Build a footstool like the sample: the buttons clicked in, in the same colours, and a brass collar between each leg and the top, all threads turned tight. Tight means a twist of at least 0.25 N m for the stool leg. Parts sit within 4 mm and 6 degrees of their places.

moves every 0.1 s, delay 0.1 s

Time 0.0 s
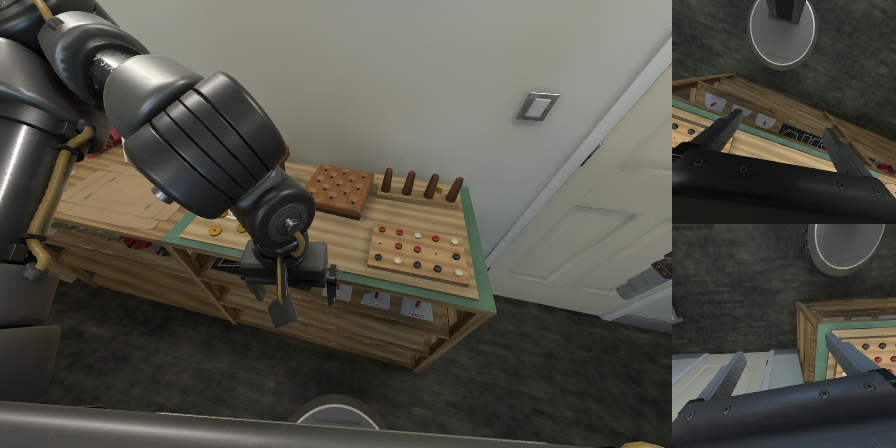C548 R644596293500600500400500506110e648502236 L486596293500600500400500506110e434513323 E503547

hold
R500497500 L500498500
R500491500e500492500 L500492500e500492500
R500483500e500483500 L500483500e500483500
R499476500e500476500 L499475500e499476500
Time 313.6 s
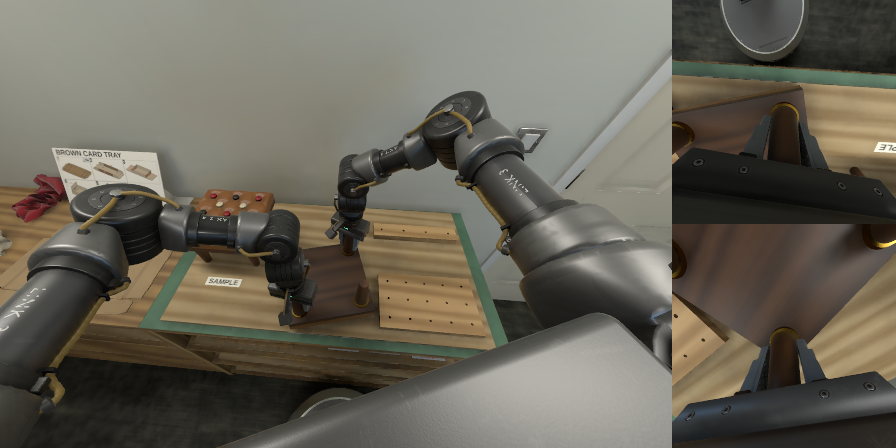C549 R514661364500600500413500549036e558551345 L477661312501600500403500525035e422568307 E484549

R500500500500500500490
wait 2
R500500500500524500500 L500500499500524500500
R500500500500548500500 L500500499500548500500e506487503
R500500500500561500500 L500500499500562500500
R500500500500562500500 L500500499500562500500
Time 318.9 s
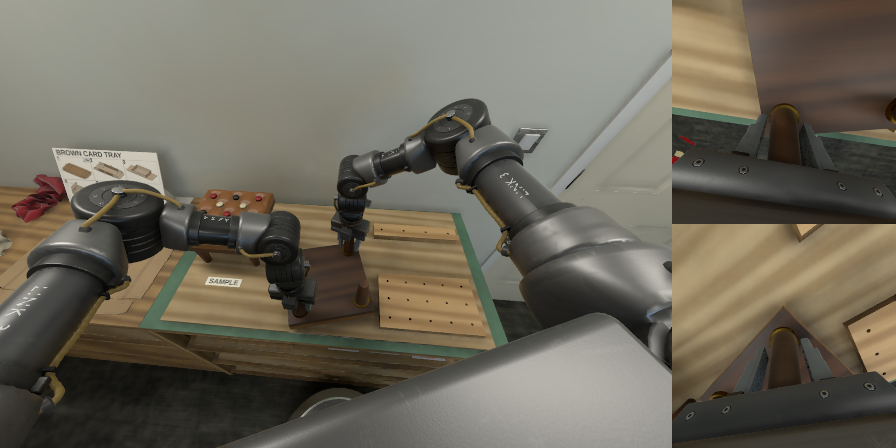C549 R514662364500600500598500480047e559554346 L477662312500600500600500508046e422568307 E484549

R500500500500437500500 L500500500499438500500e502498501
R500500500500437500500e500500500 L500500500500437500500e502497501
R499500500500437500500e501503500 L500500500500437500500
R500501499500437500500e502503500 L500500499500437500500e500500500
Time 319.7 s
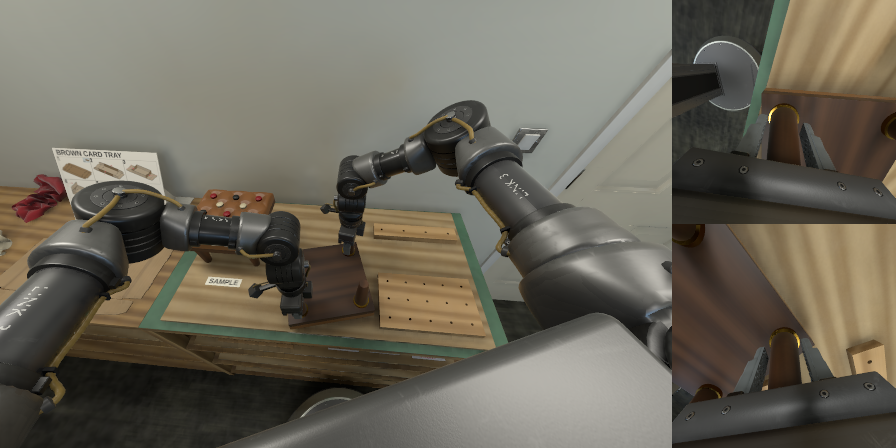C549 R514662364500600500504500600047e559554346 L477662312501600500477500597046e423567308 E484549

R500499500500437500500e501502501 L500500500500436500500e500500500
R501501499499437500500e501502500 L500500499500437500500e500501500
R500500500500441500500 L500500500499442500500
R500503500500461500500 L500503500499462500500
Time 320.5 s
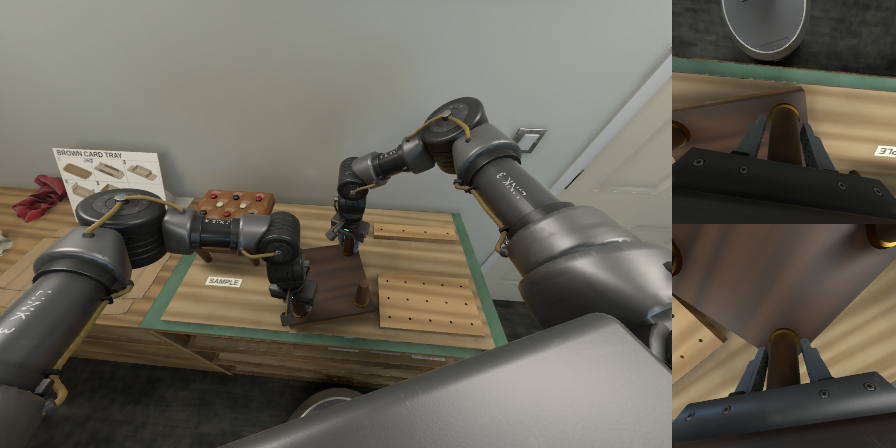C549 R514662365500600500412500548037e557553346 L477663313500600500403500522037e422570308 E484549

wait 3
R499505500500500500490
hold
hold
R499505500500524500500
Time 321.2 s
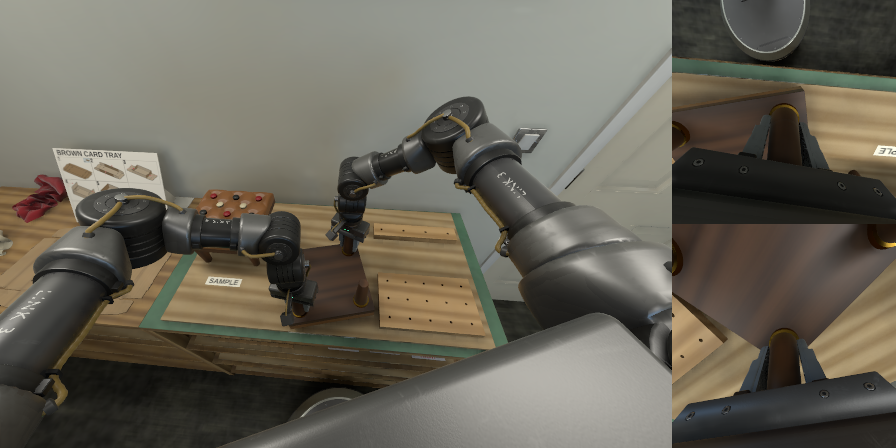C549 R514662364500600500412500548036e557553346 L477662313500600500403500522036e422570308 E484549

R499505500500548500500
R499505500500563500500
R499505500500564500500
R500505500500564500500
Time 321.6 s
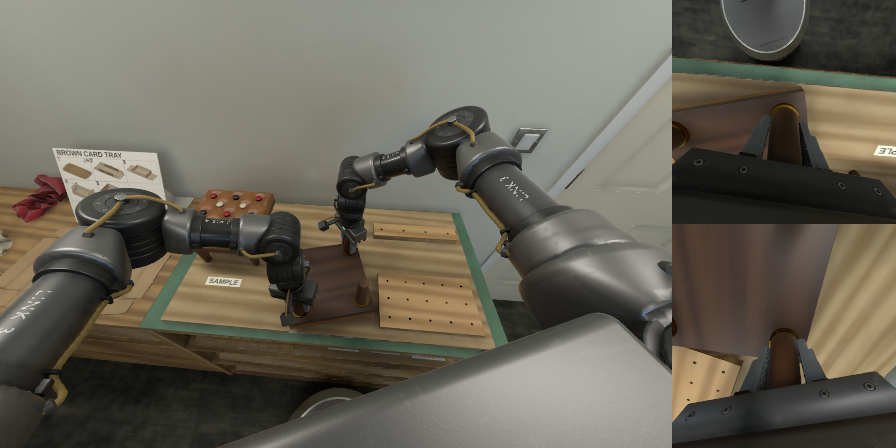C549 R514662364500600500476500597036e561558346 L477662313500600500403500522036e422570307 E484549

R500505500500563500500
R500505500500564500500
R500505500500564500500
R500505499500564500500
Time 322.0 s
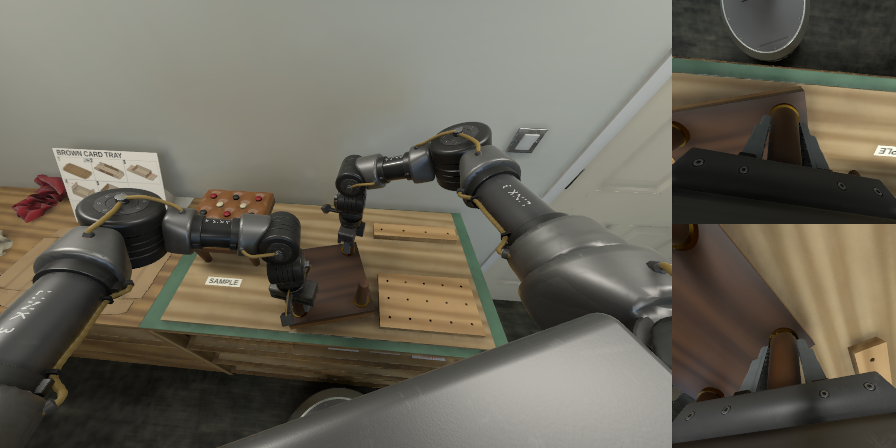C549 R514662365500600500549500587036e563564345 L477662313500600500403500523036e422570307 E484549

R500505499500563500500 L500505499500502500500
R499505499500564500500 L500505499500512500500
R499505499500562500500 L500505499500524500500
R499505499500553500500 L500505499500531500500e504493502
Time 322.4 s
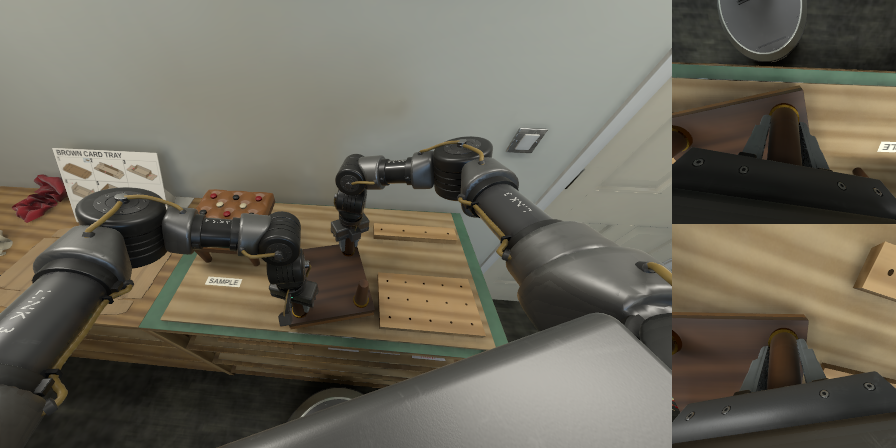C549 R514662365500600500598500520036e565570344 L477662313500600500407500537036e422569308 E484549

R499505499500541500500e501503499 L500505499500533500500
R499505499500535500500e500498500 L500505499500534500500
R499505499500534500500e499501500 L500505499500534500500
R499505499500534500500e501505499 L500504499500534500500
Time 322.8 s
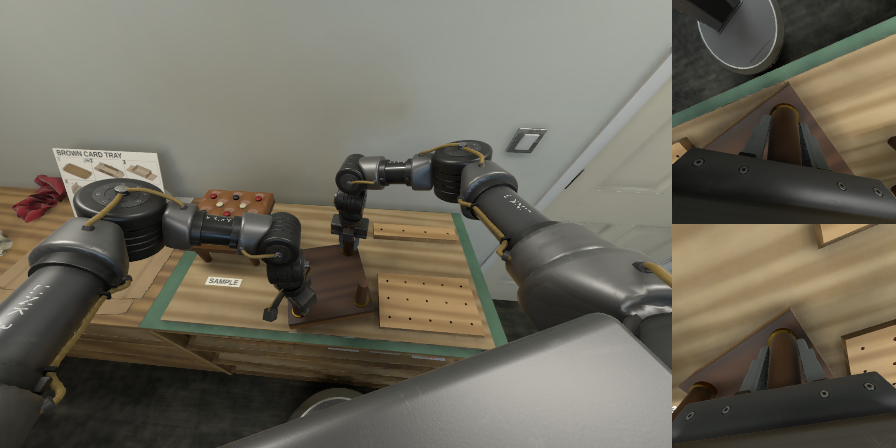C549 R514662365500600500595500469036e565570345 L477662313500600500431500573036e424565309 E484549

R499505499500534500500e499501500 L500504500500534500500
R499505499500534500500e499501500 L500504500500534500500
R499505499500534500500 L499505500500533500500
R499505500500523500500 L499505500499522499500
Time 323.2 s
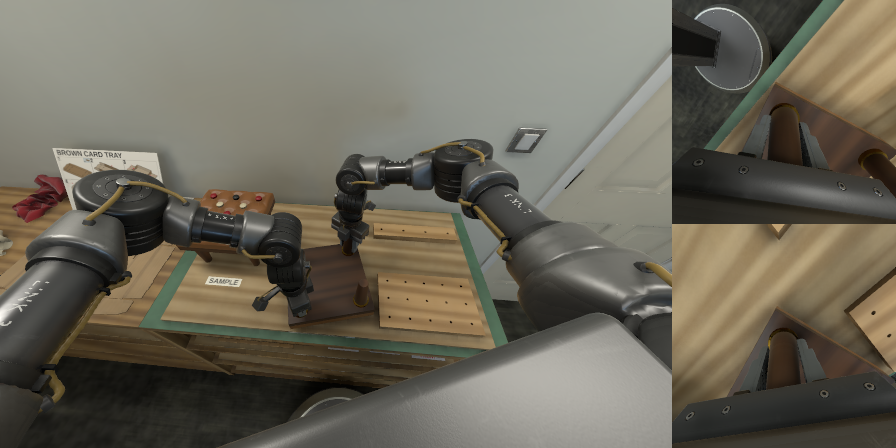C549 R514662365500600500573500432037e565570345 L477662313500600500468500595037e425562309 E484549

L499505500499511499500
R500505500
hold
L498505500500503500490
hold
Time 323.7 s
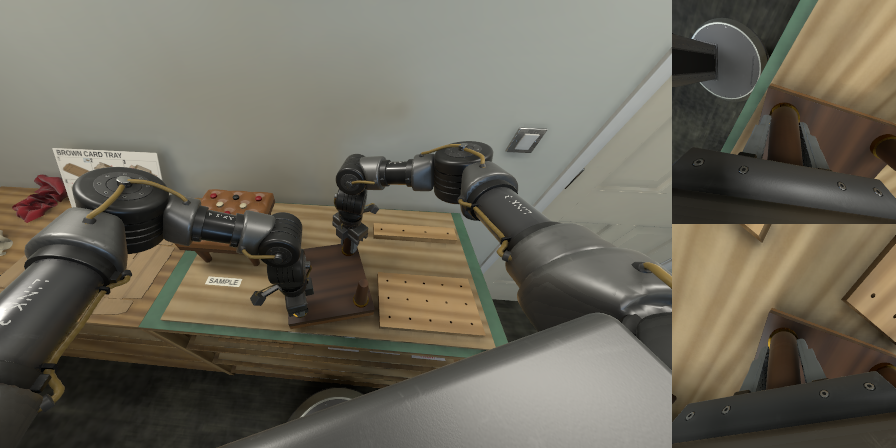C549 R514662364500600500568500427036e565571344 L478662313500600500476500597036e425562309 E484549

hold
R500505500500502500500
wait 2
R500505500500508500500 L498505500500508499500
R500505500500513500500e499501500 L498505500500513499500
R500505500500517500500e500499500 L498505500500517500500
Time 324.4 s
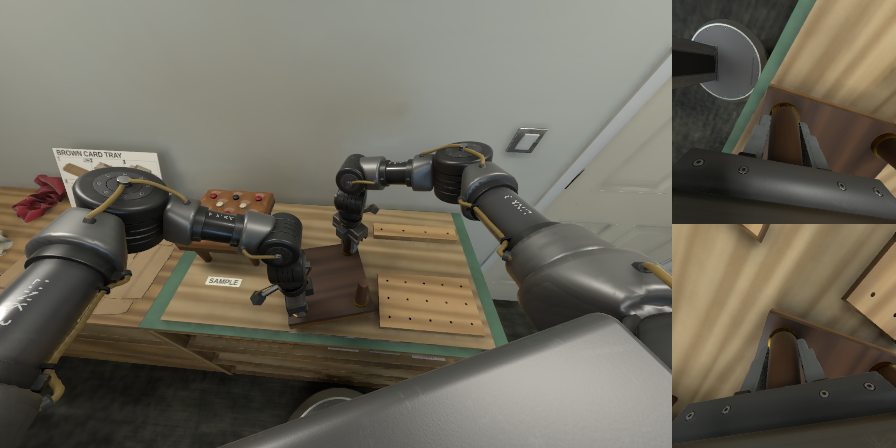C549 R514662364500600500564500423037e565571344 L478662313500600500481500598037e425561309 E484549

R500505500500518500500e500500500 L498505500499518500500
R500505500500518500500e500503500 L498505500499518500500
R500505500500517500500 L498505500500516499500
R499505500500512500500 L498505500500511500500
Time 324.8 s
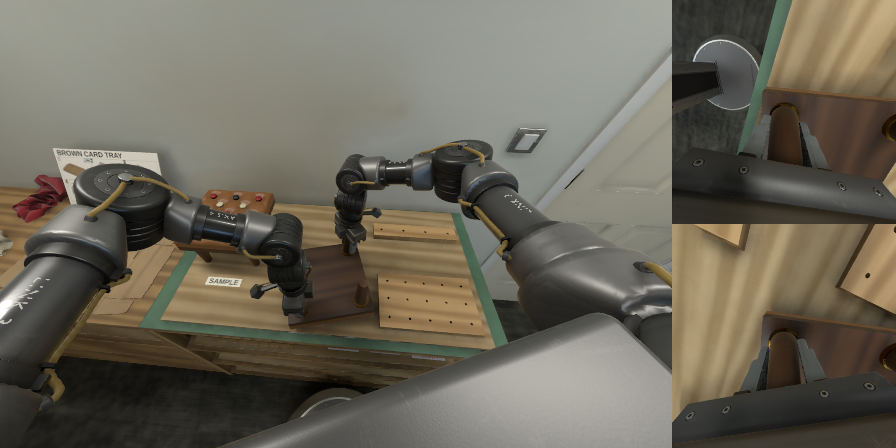C549 R514662365500600500547500412037e565570345 L478662313500600500502500600037e426560310 E484549

hold
hold
R499505500500508500500
R499505500500513500500
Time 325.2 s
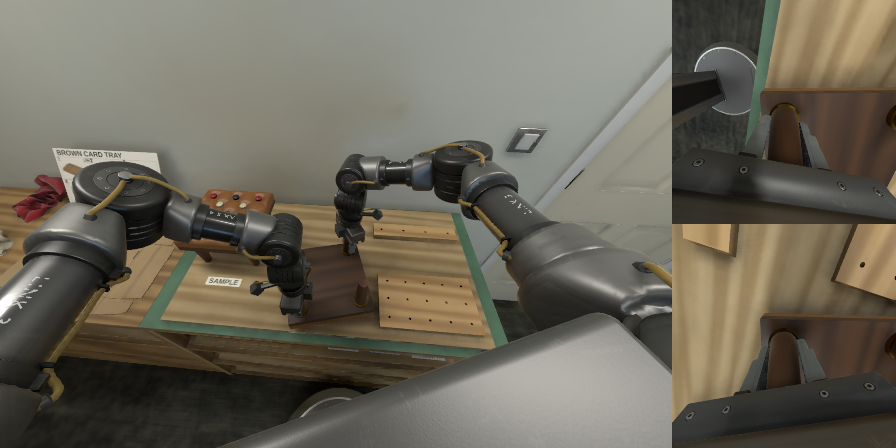C549 R514662365500600500540500408036e565570345 L478662313500600500507500600036e426560310 E484549

R500505500500517500500e500501500
R500505500500517500500e498497501
R500505500500518500500
R500505500500517500500
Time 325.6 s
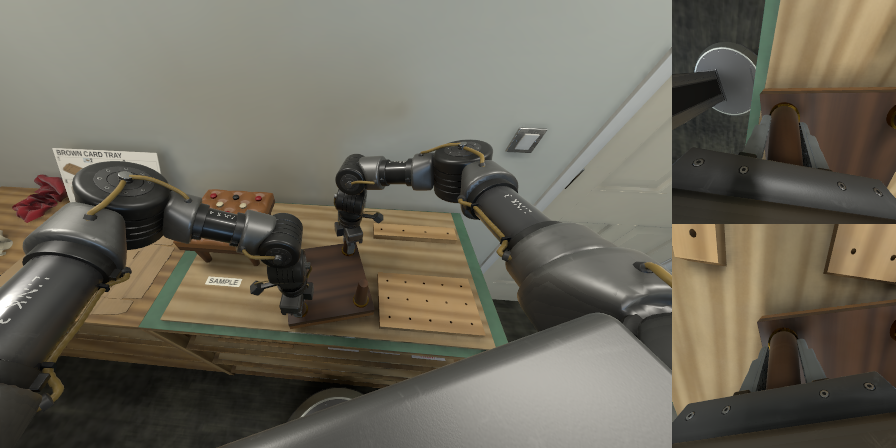C549 R514662365500600500522500402037e565569345 L478662313500600500508500600036e427560310 E484549

R500505500500513500500
hold
hold
hold
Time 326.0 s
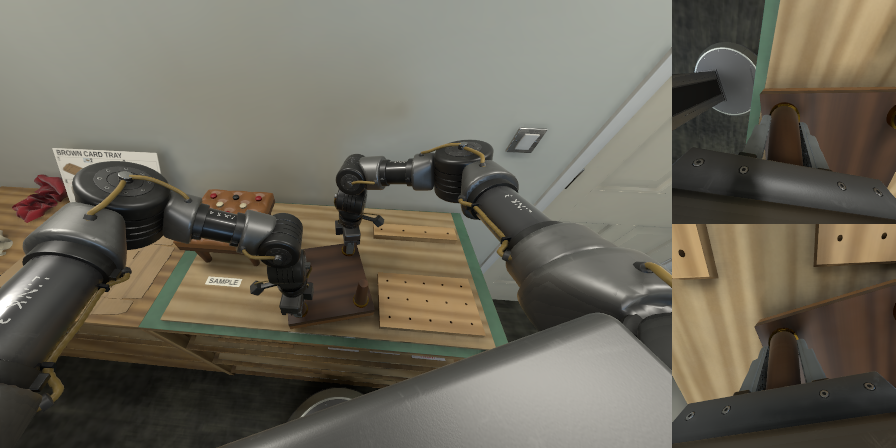C549 R514662365500600500510500400037e565570345 L478662313500600500508500600036e427560310 E484549

R503503498500506500505 L494503504500506500505
R505501495500510500500 L489501507500511499500
R509500492500515500500e512498500 L483501513500516499500
R510500490499518499500e511495500 L481501516500518500500
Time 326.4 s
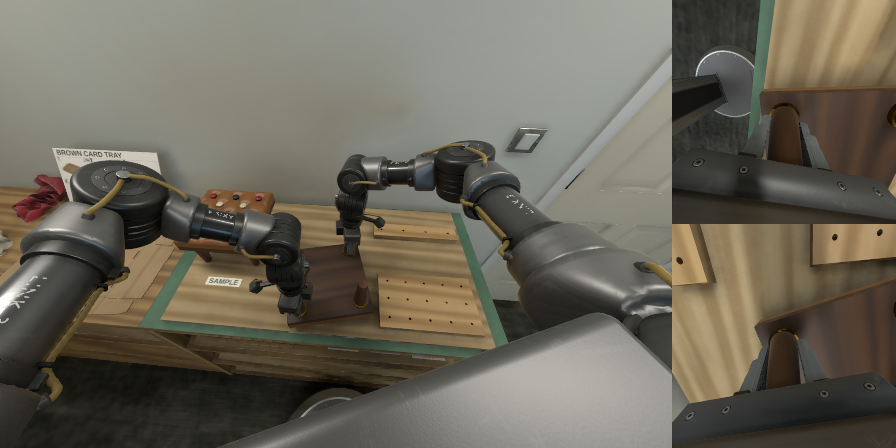C549 R515662363500600500501500400037e568570344 L475662314500600500516500599037e424558309 E484549

R511500488500519499500e512496500 L481501519500519500500
R510500487500519500500e514499499 L482501520500519500500
R510500486500518500500e513499499 L484501521501519500500
R508500486499518500500e509495500 L485501522501519500500
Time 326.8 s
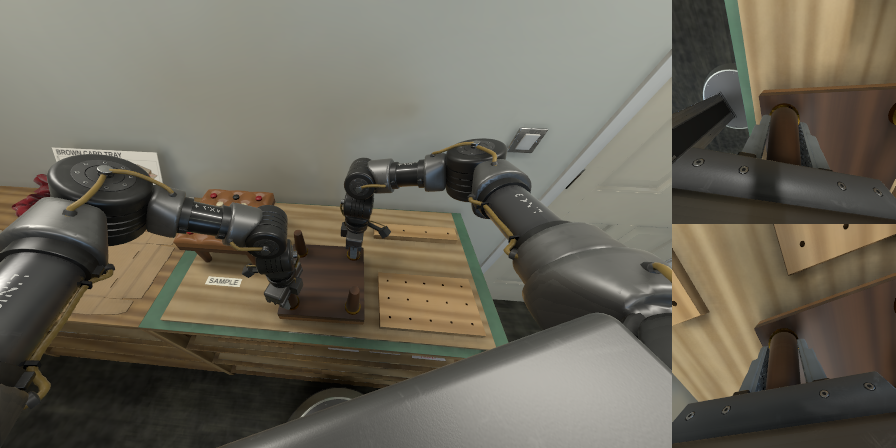C549 R520662358500600501475501403037e574569344 L469662320500600499541501591037e421556309 E484549

R505500488499515500500e506496500 L488501519501516500500
R503500490499512500500 L490501517501513500500
R501500494 L495501511500508499500
R500500497499502500500
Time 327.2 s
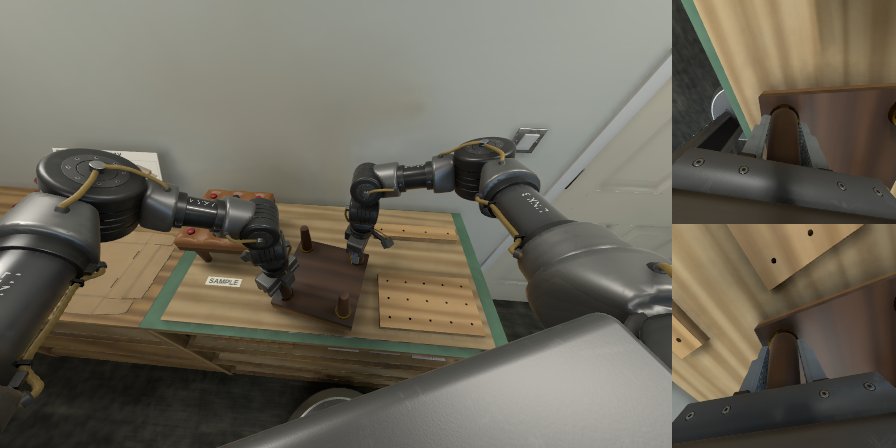C549 R522662354500600501456501410037e576569344 L465662326500600499558500582037e420554309 E484549

hold
L501501503501501500500
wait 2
R499500500500500500519 L501501503501501500519
R499499500500497500500 L501500502501498500500
R499493500499483500500 L501494502501481500500
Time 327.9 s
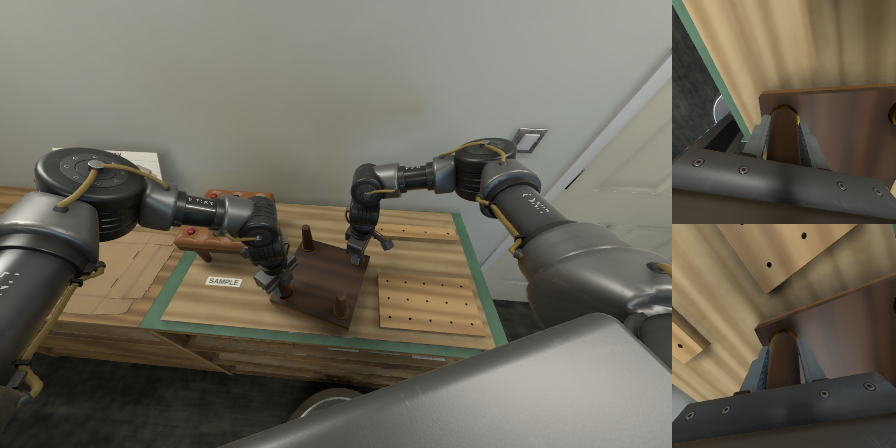C549 R522662354501600501455501410037e576569344 L464662326500600499559501581037e420554309 E484549

R499486500499467500500e500494501 L500487500500462500500e492498498
R500481500500458500500e501480503 L500481499500450500500e491497497
R500481499500457501500e500476503 L500480499500449500500e489497498
R500481500500456500500 L500481499500448500500e491498498
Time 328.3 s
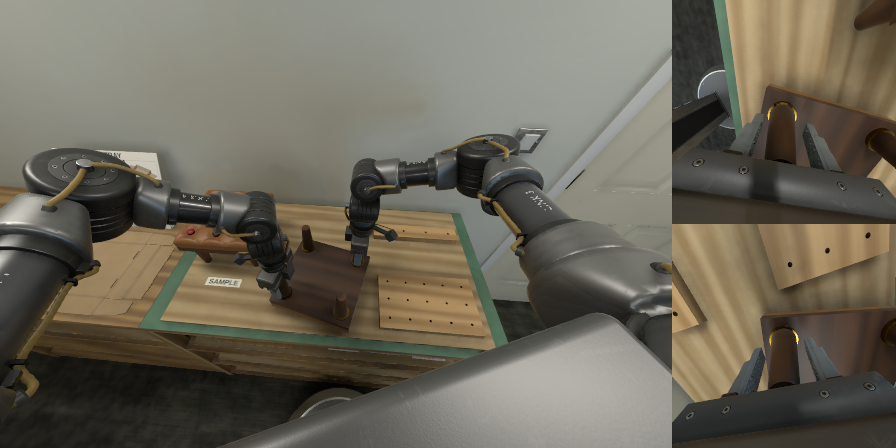C549 R522657353500600500498500400056e576562344 L465657326500600500511500599056e417553307 E484549

R500482499500459501500 L500482500500451499500
R499489499498473505500 L501489500501468495500
R498495499496489510500 L502495501504486490500
R496499498492498516500 L504499501507498484500
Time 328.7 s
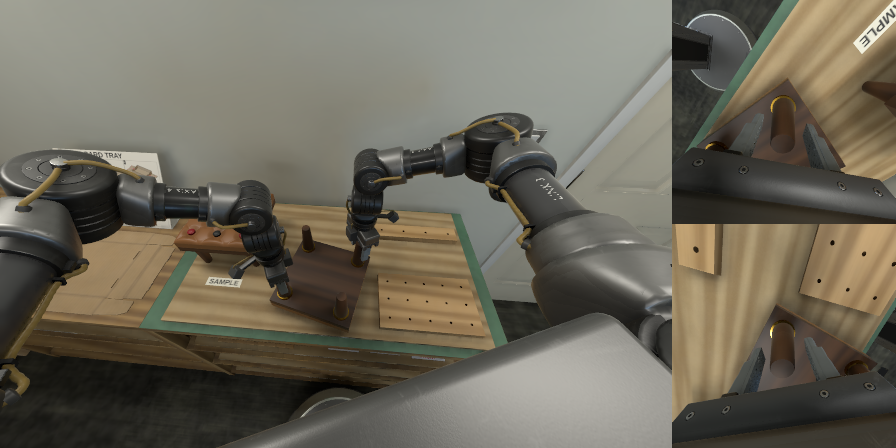C549 R521652353496600498543500410056e580558344 L465652326505600502457500590056e410554305 E484549

R495498497490500521500 L505499502510501479500
R494497497488501525500 L506497502512501475500
R494496497487501527500 L506497502512500473500
R495498497486500528500 L505498502513500472500e444536457
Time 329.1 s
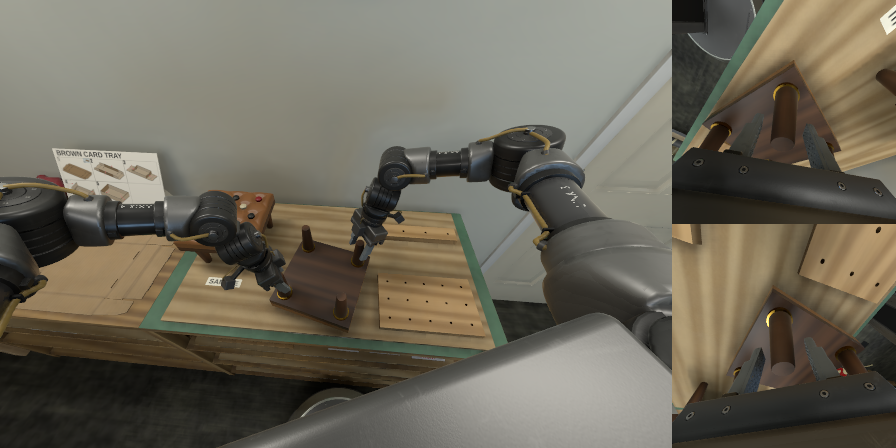C549 R519651352468593484543500410056e596565339 L467651327533593515457500590056e388564294 E484549

R496501498487500528500 L504501502513500472500e452541454
R496506499487501528500 L504506502514500472500e461547452
R496510499487501527500 L504510502514500472500
R498514499486500527500 L503513501514500471500
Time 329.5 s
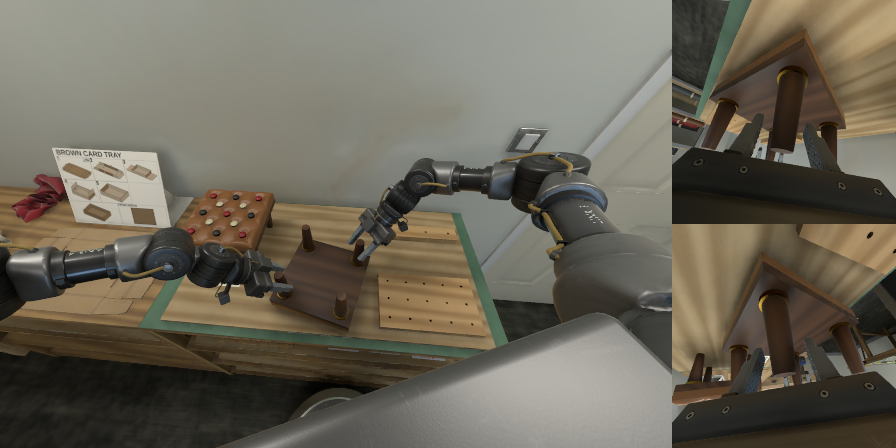C549 R517651351436570469543500410056e605575333 L469651328564571530457501590056e373580277 E484549

R498513499487500527500 L501513501514500472500
R498513499488500527500 L500513501514500473500
R499511499489501525500 L500512500513500475500
R500510499490500520500 L500510500510500479500
